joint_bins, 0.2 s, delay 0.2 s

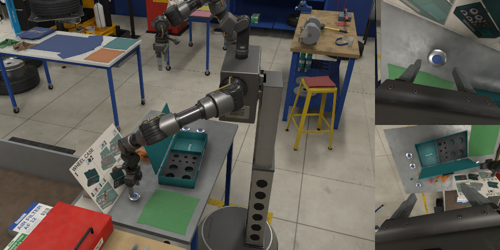R joints 157 -4 -137 97 -26 60 -161, 456 -28 1428, 0 0 -100, 0 100 0, 110. L joints 79 39 -122 77 -50 0 130, 530 386 907, 0 0 -100, 0 -100 0, 78. Torso joints 930. Base. Camera -18 1654 2168, 17 -82 -54, -98 -19 -2

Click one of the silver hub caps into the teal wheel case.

128 128 128 128 128 128 128 255 126 127 128 124 129 129 127 174 128 128 128 128
